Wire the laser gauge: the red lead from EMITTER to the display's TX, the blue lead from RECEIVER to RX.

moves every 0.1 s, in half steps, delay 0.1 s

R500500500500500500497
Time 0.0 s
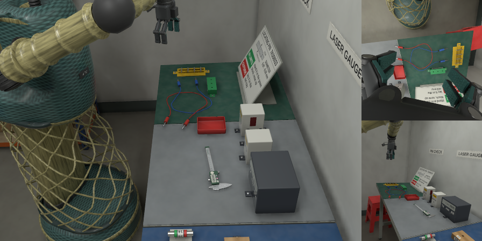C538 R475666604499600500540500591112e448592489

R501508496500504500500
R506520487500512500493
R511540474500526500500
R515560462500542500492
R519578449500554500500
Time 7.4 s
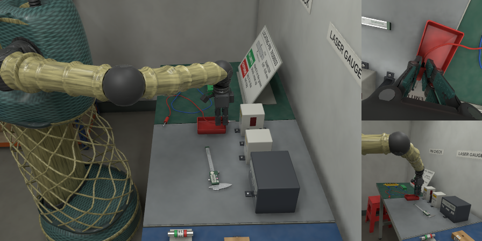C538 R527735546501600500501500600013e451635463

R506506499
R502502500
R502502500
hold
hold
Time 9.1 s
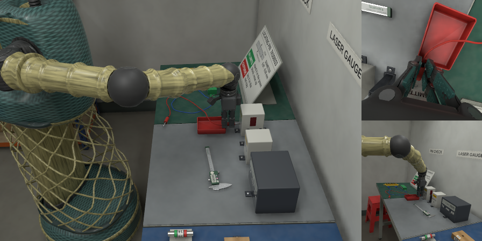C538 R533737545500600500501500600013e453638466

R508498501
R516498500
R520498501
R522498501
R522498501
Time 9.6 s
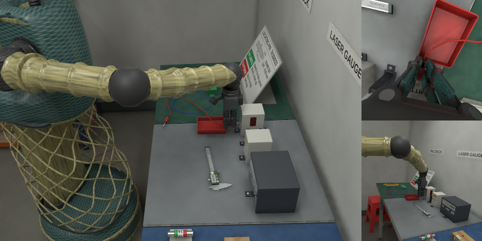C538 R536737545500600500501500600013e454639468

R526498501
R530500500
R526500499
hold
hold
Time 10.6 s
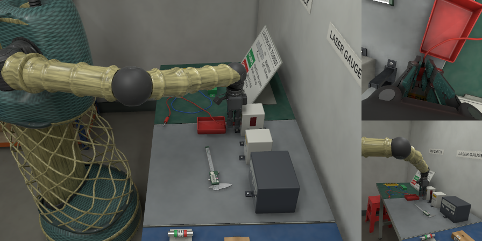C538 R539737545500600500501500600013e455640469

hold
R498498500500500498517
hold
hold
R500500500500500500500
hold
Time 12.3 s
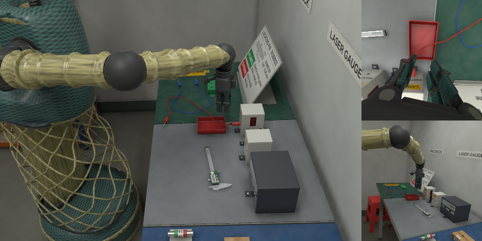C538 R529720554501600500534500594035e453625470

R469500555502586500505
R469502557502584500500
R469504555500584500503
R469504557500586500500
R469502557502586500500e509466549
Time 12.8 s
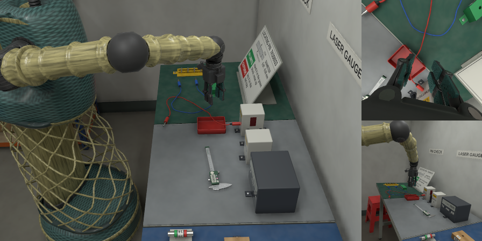C538 R520720569501600499590500543044e455617480

R469504557502586500500e507464552
R469504555502586500505e507468554
R469504557502584500500e505468556
R469502557502584500503e502462558
R467502557502586500500
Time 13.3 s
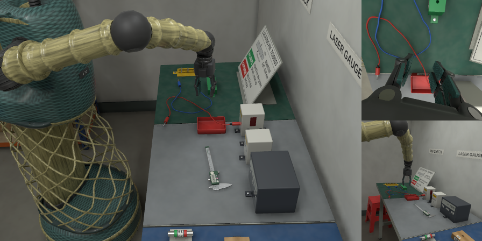C538 R512721584500600499594500465049e457608494

R469502555502586500500
R469504555502586500500
R469504557502586500505
R469502557500586500500e490458580
R469502557500584500503e487456584
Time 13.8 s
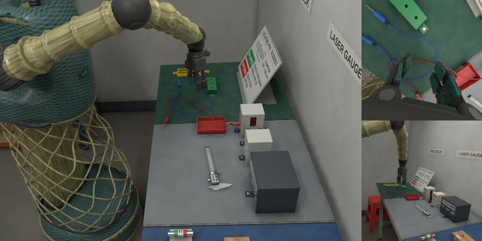C538 R503722599500600500540500408057e456598511

R467502557502584500500e483458585
R469504555502584500500e484468579
R469506555502584500500e496496549
R469508555502582500505e514526514
R471510552502582500500e524544499
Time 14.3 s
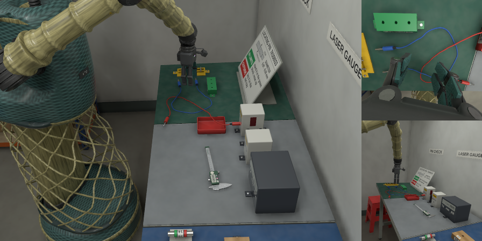C538 R495723614500600500463500407060e453589532

R472510550500580500500e526550497
R478508535500554500500e526554484
R492504515500522500500e524552469
Re521550459
R500500498e521556459
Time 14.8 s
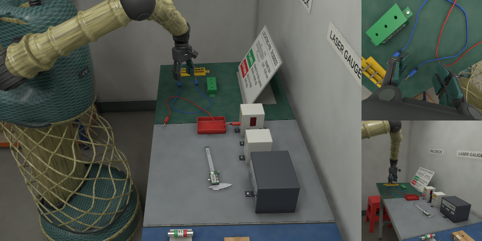C538 R489725624500600499420500440065e459602529

Re519556461
Re517556463
Re516558466
R500502500e514560468
Re512560470
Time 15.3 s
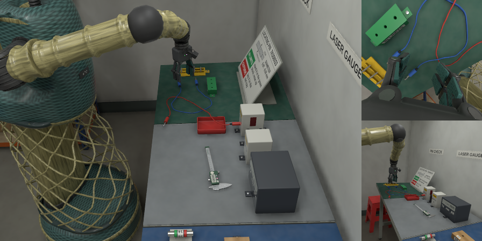C538 R489725624500600500420500440065e464617519

R498500502e512566472
Re511566474
Re509568477
Re508570481
Re504566481
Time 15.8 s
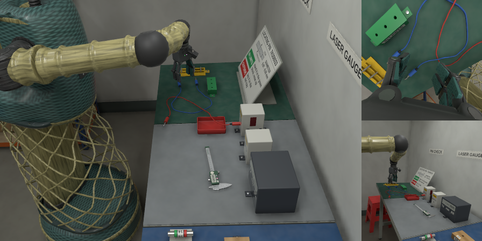C538 R489725624500600500420500440065e467635511

Re504568485
R500500500500500500500e504570483
hold
R497504504500504500503
R489506522500532500500
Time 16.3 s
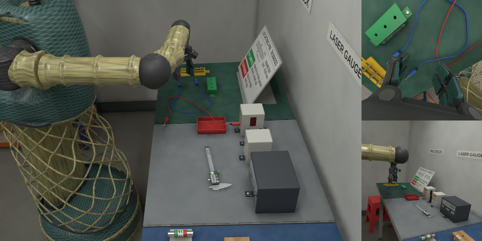C538 R489725624500600500420500440065e468651507

R475516542500564500500
R472522550500568500500e500608534
R476520546500556500500e498618531
R482522531500538500500
R487512522500518498500
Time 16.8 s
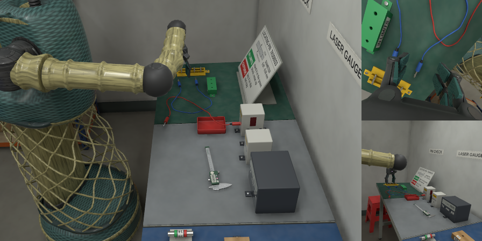C538 R484729633500600500402499480068e468665515

R490508515500506500500
R497504506500504500500
R500502500
hold
hold
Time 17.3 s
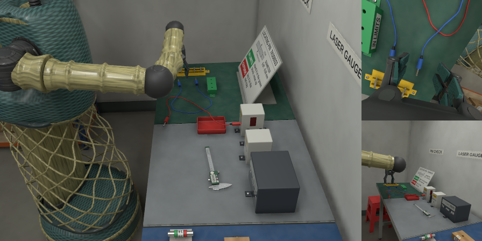C538 R482731636500600500401500490068e469667518

hold
R502514500500498500477
R504530497500494500462
R504544497500494500500
R504550497500496500500
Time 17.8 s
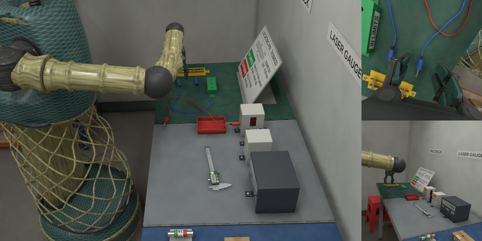C538 R482734636500600500401500488052e468669518

R502544500
R500532500502498500500
R500518500
R500508498500500500500
hold
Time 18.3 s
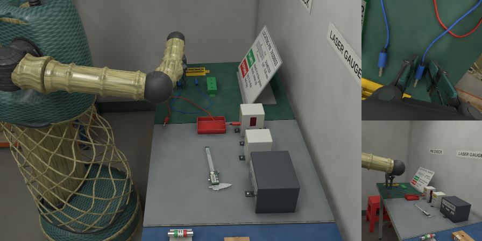C538 R483744636500600500401500485030e468674518

hold
R500500500500500500470
hold
hold
hold
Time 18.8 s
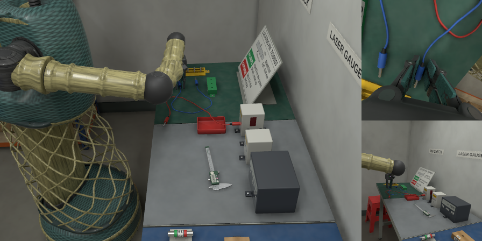C538 R483745636500600500401500485014e468674518

hold
hold
R501484496500498500500
R503464490500492500500
R505440477500476500500
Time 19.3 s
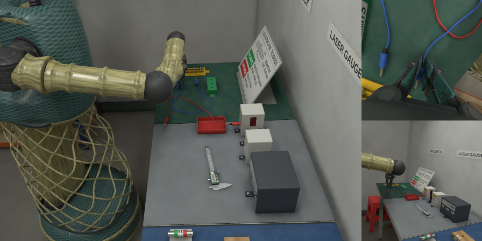C538 R483742635500600500401500484013e468673518

R507426465500458500500
R508424453500438500500e500452456
R507432443498424500500e494462442
R505446431498418500500
R504458423498418500500
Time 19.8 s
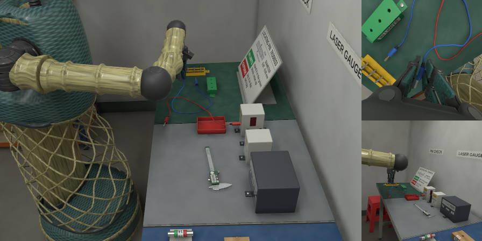C538 R485724623501600500422501437013e468662507

R503476417498418502500
R503482413498418502500e479486420
R502490411498418502500e475494419
R500496411498418500500e471498417
R503496413500418500500
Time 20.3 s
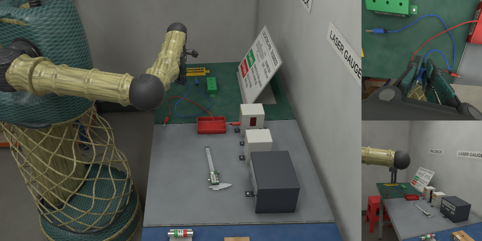C538 R486718600500600500487500401013e463656486

R501500413498418500500
R500498411498418500500e463492422
R500496411498418500500e459498421
R502496409498418502500e458494425
R506494410498418502500e456490429
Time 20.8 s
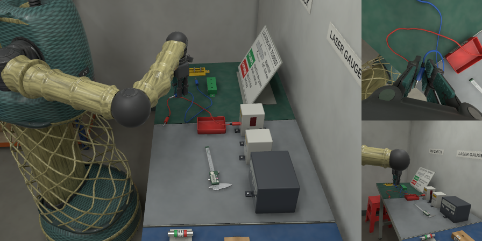C538 R486718576501600500560500420013e453655464

R509500414498418500500e457494433
R515498413498418500500e455494437
R519500413498416500500e456496441
R523502414498416500500e457498447
R529502417498418500500e459496453
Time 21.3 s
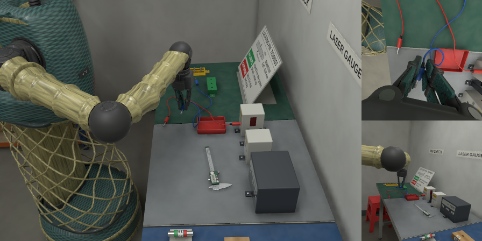C538 R490718553500600500599500484013e441653446

R534502419498418500500e462500457
R538502420498418500500
R542504422498418500500
R546506423498418500500
R549508427500416500500e477506477
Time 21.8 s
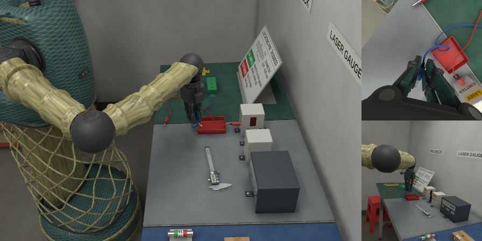C538 R500719531500600500583500556013e431652435

R549512429500416500500e482510482
R551518429498418498500e488508487
R556528432498420498500
R558538436498424498500
R557548446498446500500e505528505
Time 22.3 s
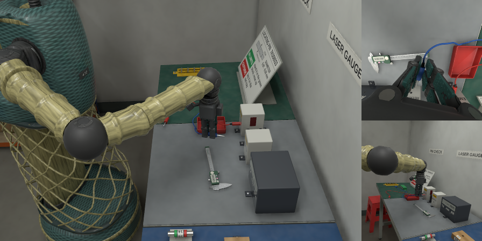C538 R514724512500600500522500598013e427654431

R553550459500470500500
R545544472500486498500
R536534481
R527520490
R520514495
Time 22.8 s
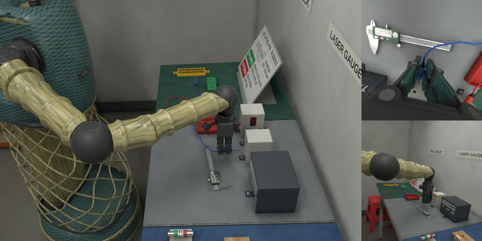C538 R526735503500600500501500600013e430660434

R512508498
R506504501
hold
hold
hold
R505498505
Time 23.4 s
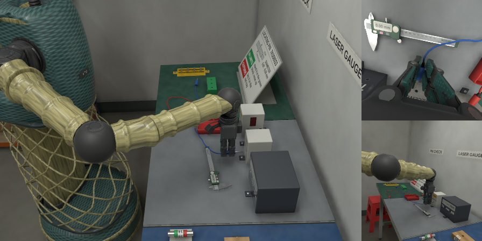C538 R529737502501600500501500600013e431661435

R510498511
R515500510
R517500504
R514500500
R512498500
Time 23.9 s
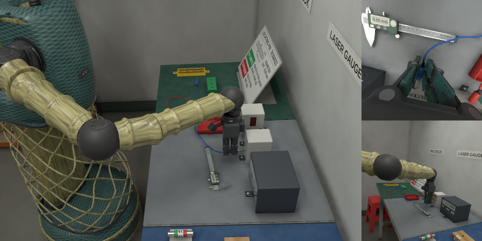C538 R531737504500600500501500600013e433661438

R508498501
hold
hold
hold
R508500501
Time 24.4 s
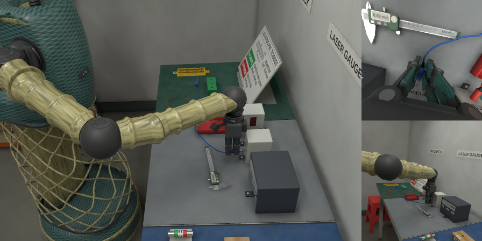C538 R533737504500600500501500600013e434661439

R516500500
R520498501
R522498501
R522500501
R526500499
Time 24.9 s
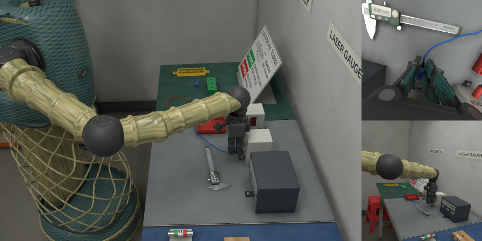C538 R536736504499600500501500600013e436661441

R526500499
R524500499
hold
hold
R508500499
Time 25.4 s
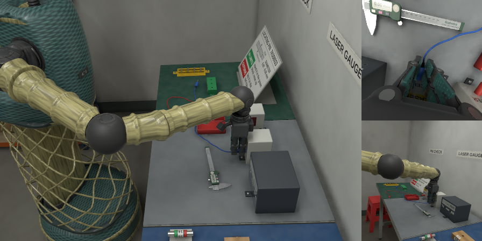C538 R539736504499600500501500600013e438661443

R498500500
R498500500
hold
hold
R498498502500500500517
